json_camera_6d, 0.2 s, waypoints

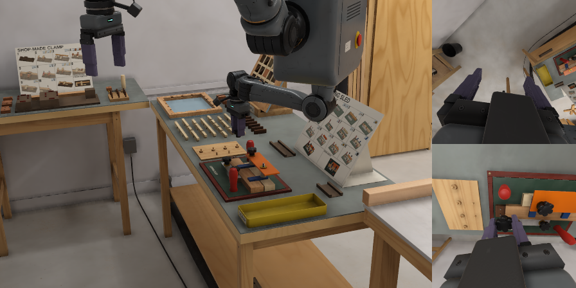R 88 -50 2148, 3 93 37, 50 31 -81, 34. L -261 -185 1286, 2 93 36, 47 -33 82, 94. Base. Camera 883, -2 -93 -36
{"right": {"position": [0.088, -0.050, 2.148], "rotation": [0.867, -0.203, 0.455, 0.497, 0.307, -0.811], "gripper": 0.034}, "left": {"position": [-0.261, -0.185, 1.286], "rotation": [-0.883, -0.151, 0.445, 0.469, -0.332, 0.818], "gripper": 0.094}, "base": [0.000, 0.000, 0.000]}

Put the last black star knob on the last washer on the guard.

{"right": {"position": [0.110, -0.032, 2.104], "rotation": [0.784, -0.246, 0.570, 0.620, 0.274, -0.735], "gripper": 0.000}, "left": {"position": [-0.260, -0.185, 1.286], "rotation": [-0.883, -0.151, 0.445, 0.469, -0.332, 0.818], "gripper": 0.094}, "base": [0.000, 0.000, 0.000]}
